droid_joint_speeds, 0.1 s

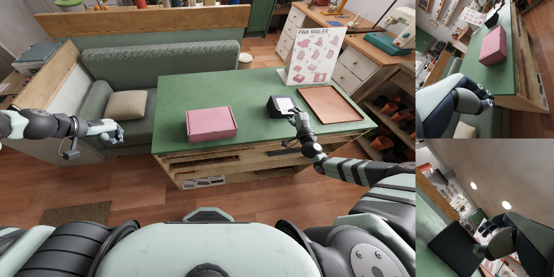R joints 88 66 33 91 -65 24 -94, 586 -406 931, 85 1 -53, 53 0 85, 24, tips 13 21 105, 20 58 105, 5 58 105, -9 34 55. L joints 153 91 53 126 73 -16 -87, 386 318 1018, 0 0 -100, -77 64 0, 0, tips 12 -35 104, 18 -42 106, 3 -41 105, -10 -42 102. Torso joints 722. Base. Head 0 57. Camera 123 0 1441, 54 0 -84, 0 -100 0

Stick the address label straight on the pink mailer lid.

[-0.02, -0.10, 0.04, -0.15, 0.07, 0.03, 0.12, 0.70, 0.000, 0.000, 0.000, 0.000, 0.000, 0.000, 0.000, 0.000, 0.000, 0.000, 0.000, 0.000, 0.00, 0.01, 0.00, 0.00, 0.01, 0.00, 0.00, 1.00, 0.000, 0.000, 0.000, 0.000, 0.000, 0.000, 0.000, 0.000, 0.000, 0.000, 0.000, 0.000, 0.000, 0.000, 0.000, 0.00, 0.00, 0.00]
